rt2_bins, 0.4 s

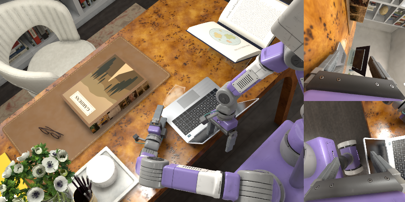R 264 71 194, -11 35 -93, 98 -9 -15, 94. L 579 107 65, 54 -84 -7, 6 -5 100, 89. Camera -151 508 1458, 49 -25 -84, -66 -73 -17

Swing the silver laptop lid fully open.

0 113 130 116 128 128 128 0 128 128 128 128 128 128 0
